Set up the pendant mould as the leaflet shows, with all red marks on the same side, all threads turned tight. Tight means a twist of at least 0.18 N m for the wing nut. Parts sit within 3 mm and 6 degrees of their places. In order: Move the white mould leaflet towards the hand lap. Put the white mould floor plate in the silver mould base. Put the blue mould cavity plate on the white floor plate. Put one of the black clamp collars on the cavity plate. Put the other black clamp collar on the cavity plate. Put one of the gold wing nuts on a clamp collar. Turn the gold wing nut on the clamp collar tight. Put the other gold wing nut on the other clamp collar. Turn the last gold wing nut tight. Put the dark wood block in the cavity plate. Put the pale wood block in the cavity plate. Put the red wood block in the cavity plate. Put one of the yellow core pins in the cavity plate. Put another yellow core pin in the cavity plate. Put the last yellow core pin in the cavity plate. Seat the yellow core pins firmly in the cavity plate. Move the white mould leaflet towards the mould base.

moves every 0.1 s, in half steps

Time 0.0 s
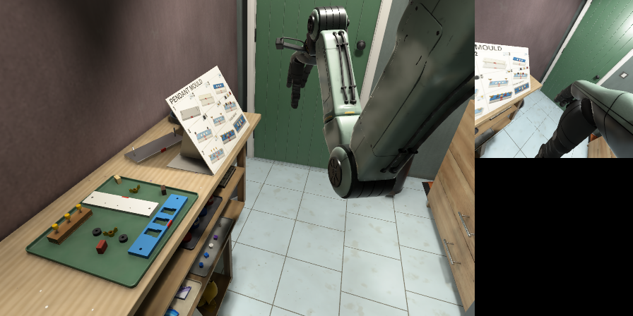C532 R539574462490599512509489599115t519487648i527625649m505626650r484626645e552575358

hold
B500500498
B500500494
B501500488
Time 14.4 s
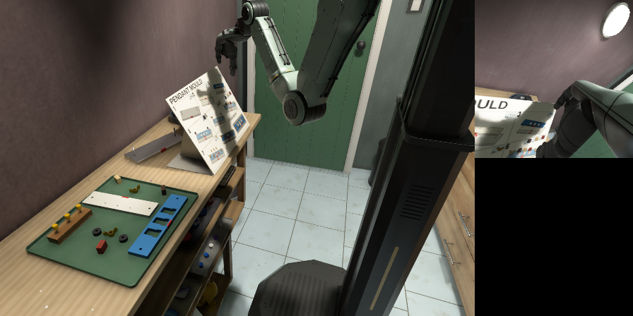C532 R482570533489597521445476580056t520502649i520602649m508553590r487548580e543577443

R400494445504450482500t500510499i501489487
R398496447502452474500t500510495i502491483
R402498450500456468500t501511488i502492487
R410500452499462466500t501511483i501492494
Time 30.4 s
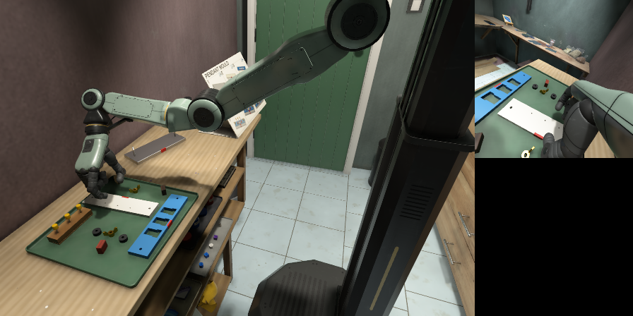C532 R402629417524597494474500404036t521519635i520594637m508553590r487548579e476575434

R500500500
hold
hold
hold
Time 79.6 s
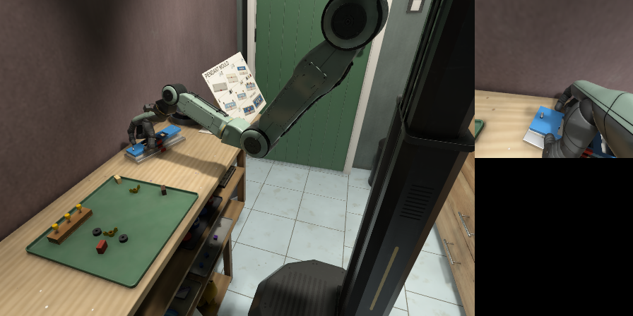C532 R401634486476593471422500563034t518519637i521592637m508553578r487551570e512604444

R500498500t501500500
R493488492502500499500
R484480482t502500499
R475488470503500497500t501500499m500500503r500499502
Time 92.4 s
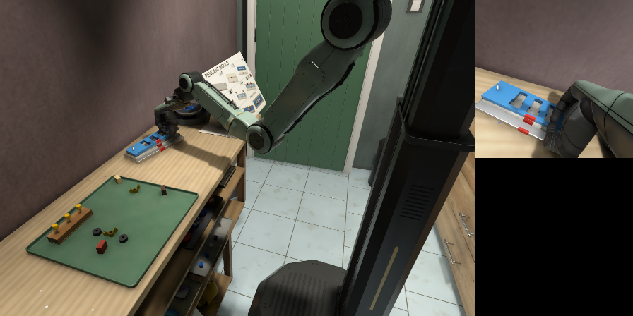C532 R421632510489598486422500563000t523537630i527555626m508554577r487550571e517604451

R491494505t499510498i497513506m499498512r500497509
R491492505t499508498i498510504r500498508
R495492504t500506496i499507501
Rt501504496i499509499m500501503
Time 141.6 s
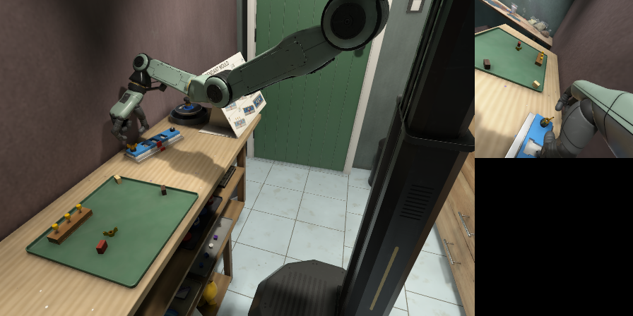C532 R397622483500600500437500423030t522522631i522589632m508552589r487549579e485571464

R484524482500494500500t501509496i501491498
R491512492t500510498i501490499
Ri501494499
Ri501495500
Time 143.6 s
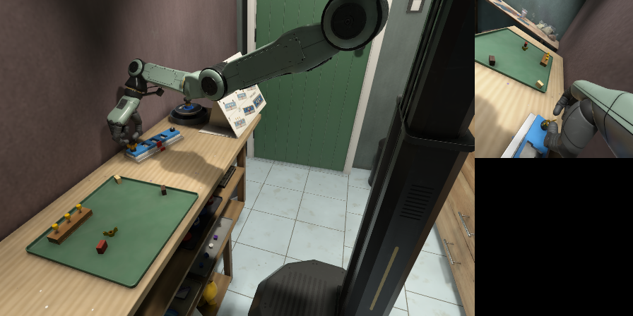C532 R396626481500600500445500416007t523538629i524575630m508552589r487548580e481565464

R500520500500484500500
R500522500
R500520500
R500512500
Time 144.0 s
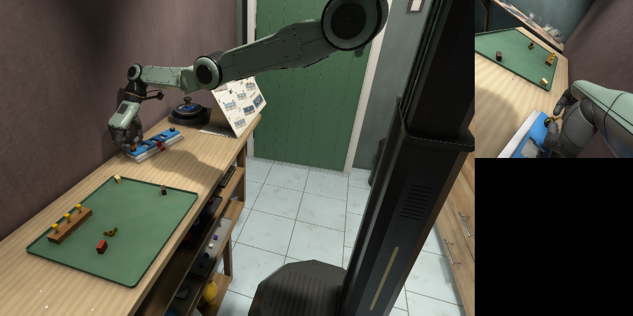C532 R396630481500600500450500414007t523538629i524575630m508552589r487548580e478557466

hold
hold
R500500500
hold
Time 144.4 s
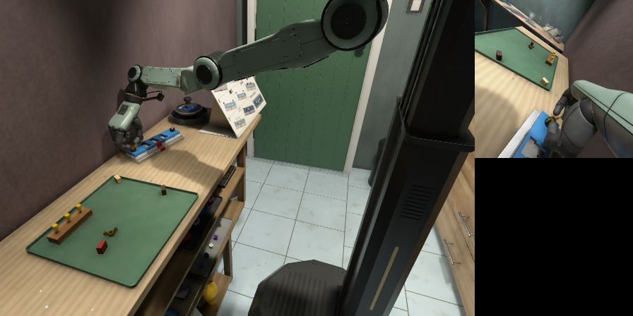C532 R396631481500600500449500414007t523538629i524575630m508552589r487548580e478557466

hold
R500500500500508500500
R500500500500518500500
R502502499500524500500
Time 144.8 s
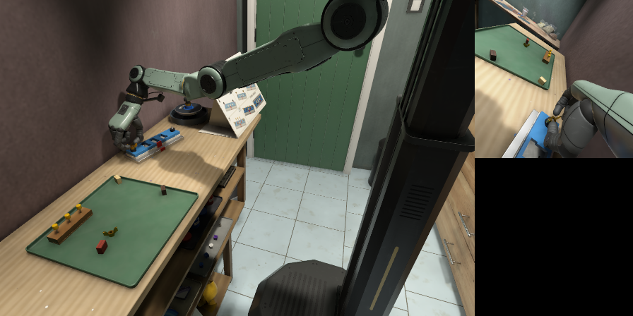C532 R396631482500600500442500419007t523538629i524575630m508552589r487548580e481563465

R501500502500532500500
R501500502500536500500
R502500499500542500500
R502502499500550500500
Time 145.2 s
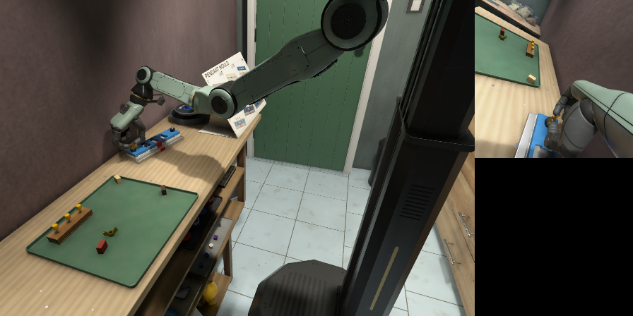C532 R396631482500600500420500440007t522538629i524575630m508552589r487548580e488578460

R501502502500556500500
R501502502500558500500
R500502500500558500500i499499500
R500502500500558500500
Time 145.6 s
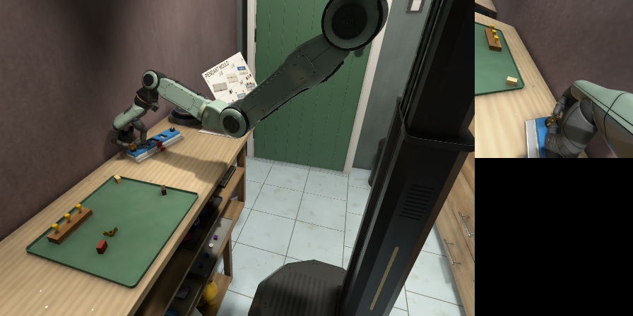C532 R396631482500600499402500480008t521537629i524575630m508552589r487548580e497590453

R500502500502558499500
R502502499502558499500t502502499
R503502501502558499500
R501502502502558499500t503502499i500499500
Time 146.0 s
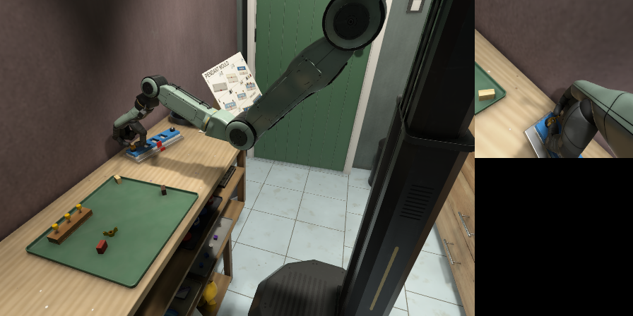C532 R396631482500600500403500524008t521537629i524575630m508552589r487548580e501597445

R500502500500558500500
R502502499500558500500t503503499
R502502499502558499500
R502502499502558499500
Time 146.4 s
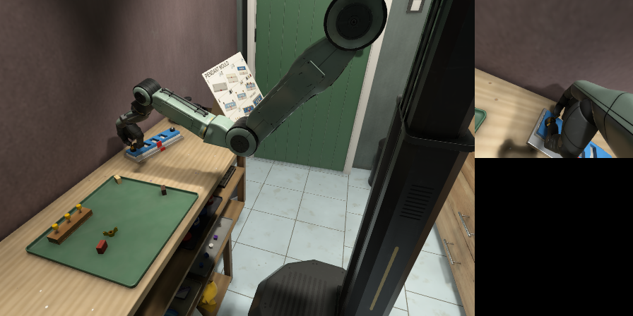C532 R397631482500600500422500563008t521537629i524575630m508552589r487548580e501599439

R499500498500558500500
R499502498499560498500t504504499
R502502499501560497500t507504499
R502502499501558497500t507505499
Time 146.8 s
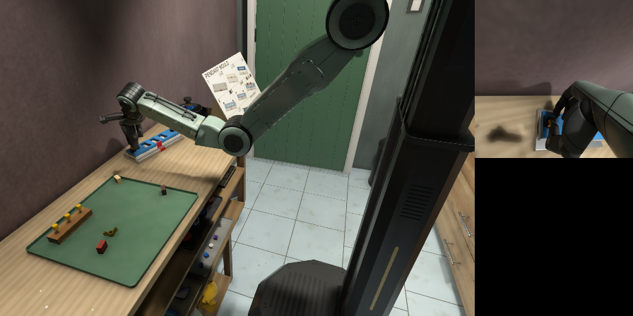C532 R397631482500600500457500590008t520537629i524575631m508552589r487548580e495596435

R502502499500560500500t508505498i499499500
R499500498500560500500
R499500498499554498500t508505498
R502500499499544498500
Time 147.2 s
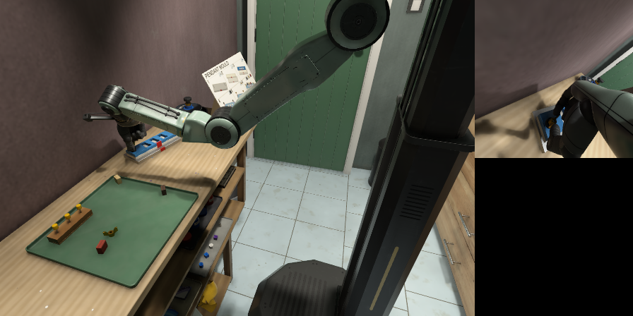C532 R397631482500600500497500600009t517536629i524575631m508552589r487548580e486588433

R500500500500496500500t512507498
Ri498499500
Rt513507497
hold
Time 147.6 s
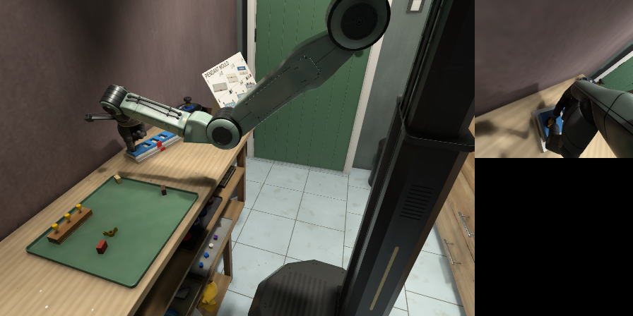C532 R397631482500600500490500599008t519537629i524575631m508552589r487548580e487589433

Rt513508497
Rt514506497i499501500
R500500500500490500500t514504497i498503500
R498498501500476500500t515503497i498504500
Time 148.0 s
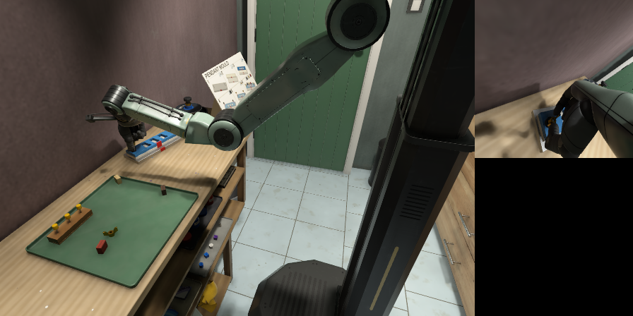C532 R397631481500600500483500598008t521537628i524575630m508552589r487548580e488590433

R498496501500468500500
R496494501501466502500t513502498i498504501
R494486500501470502500t510502498
R491476499500474500500t507502498i499500500
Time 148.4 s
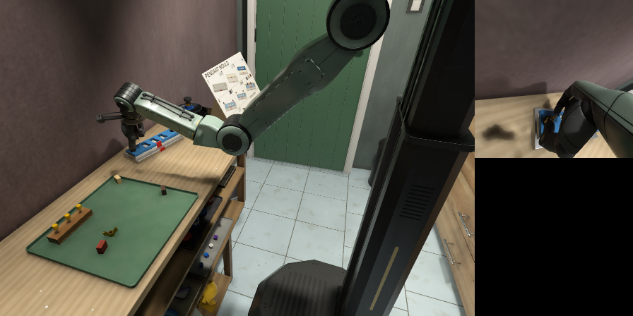C532 R398629482500600500459500591012t532535628i523580631m508552589r487548580e494595434

R491464499500482500500t503502499i500499500
R497462499500492500500t498501500i500500499
R503472470498484501500t493494502i500503500
R508488430501468502500t490489502i499507500
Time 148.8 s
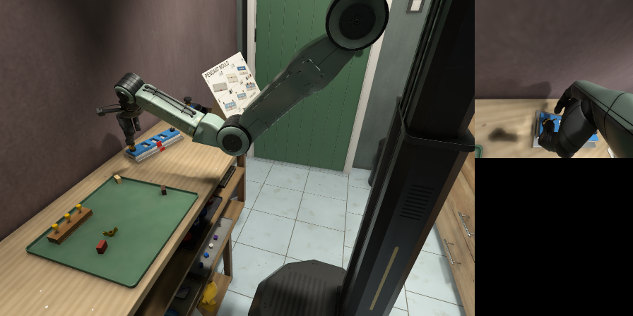C532 R397623477500600500447500585014t529534628i523581631m508552589r487548580e494595434

R512496410508460512500t491489500i499509500
R515496411515460527500t494492500
R517496418518466536500t498496500
R519498429518472542500
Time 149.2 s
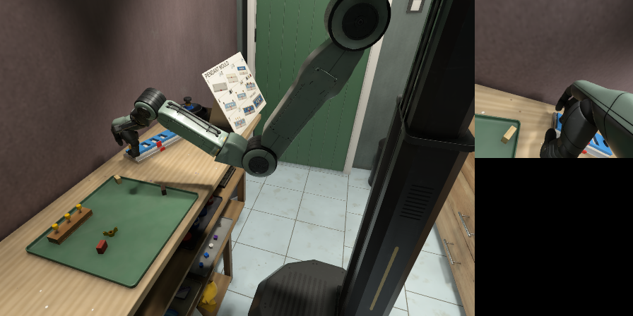C532 R400621459478597510428477566028t522524629i522589630m508552589r487548580e511608425

R518498433516472543500
R516498415513464534500
R517500393515452520500
R516502381515444508500
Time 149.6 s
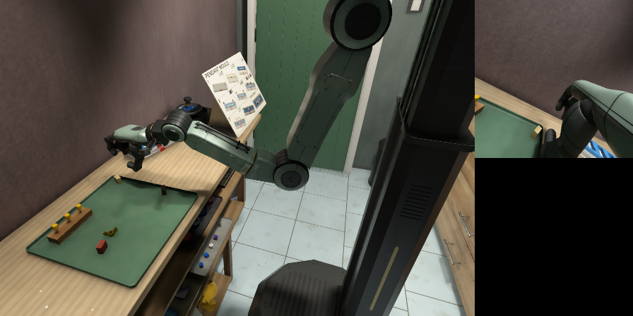C532 R403621438455589510419455538028t522524629i522589630m508552589r487548580e532616419

R514502377514442498500
R510502389508446480500
R504504404502450461500
R500504410501454451500
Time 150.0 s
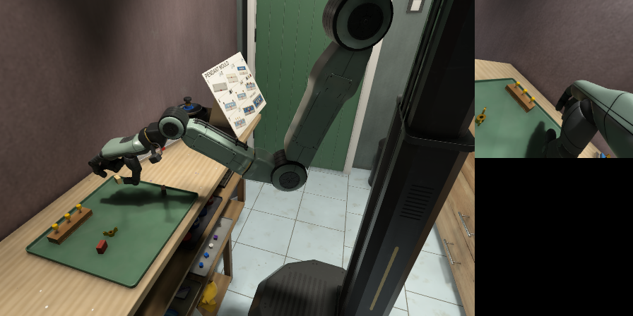C532 R405622415471596500404471501028t522524629i522589630m508552589r487548580e530615417

R500508410503456446500
R503516406506456454500
R507530401503454472500
R509538411501458485500
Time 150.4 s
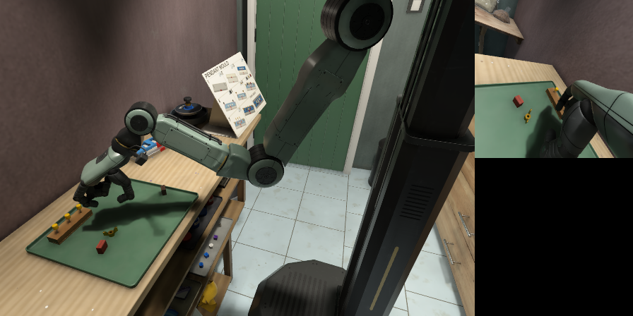C532 R408627394499600500405499468028t522524629i522589630m508552589r487548580e513609414

R508534436500468494500
R505522463497480499500
R503510484498492501500
R501502496
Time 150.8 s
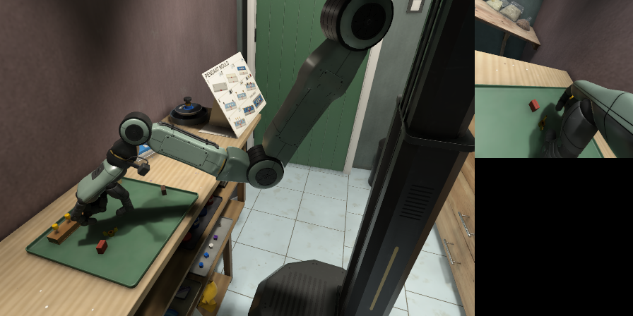C532 R409631387500600500410500456028t522524629i522589630m508552589r487548580e512608412

hold
hold
hold
R499522496500490500500
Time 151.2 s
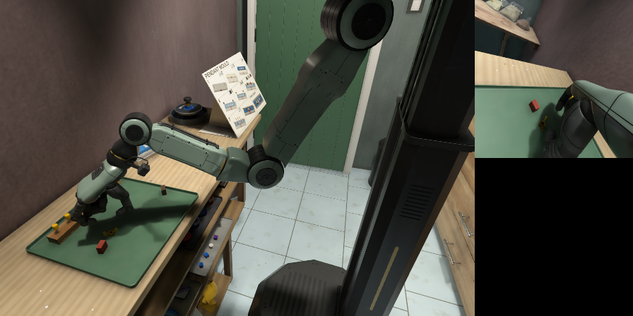C532 R408632386500600500410500456028t522524629i522589630m508552589r487548580e512608412

R499542490500484500500t500502500i500498500
R501548491499488498500r500500499
R501540496t500504499i500496499m500500497r500500497
R500522500t500501500i500499500m500500501r500500501
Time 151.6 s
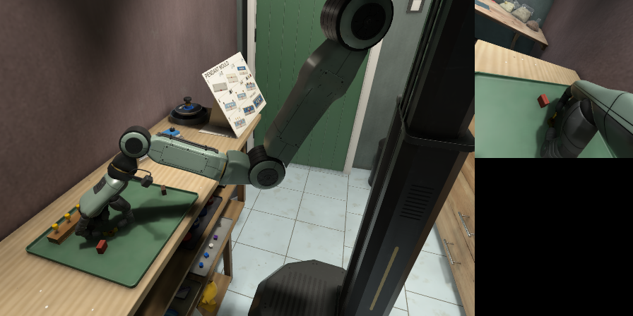C532 R409641385501600500414501449024t522526628i522586630m508552588r487548578e513609412

R500506500499500503500m500500501r500500501
hold
Rt500501500i500498500
Rt500505500i501495500
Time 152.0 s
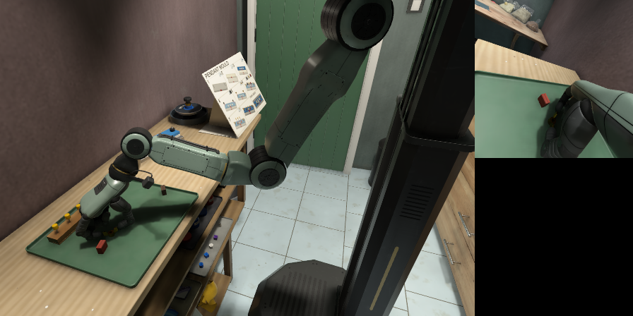C532 R409642385500600500414500449023t522527629i522585630m508552590r487548580e514609413

hold
Rt500504500i501495500
Rt500498500i500499500
Rt500500499i500498499m500500498r500500499
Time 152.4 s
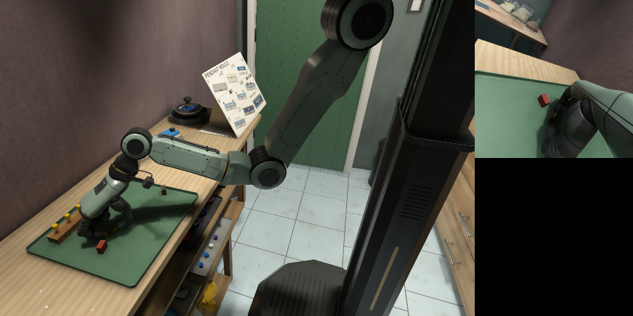C532 R409641385500600500414500449020t522529629i523582631m508552590r487548580e514609413

Rt500503498i500497498m500499496r500500496
hold
Rt501504499i501496499m500500496r500500496
Rm500500496r500500497
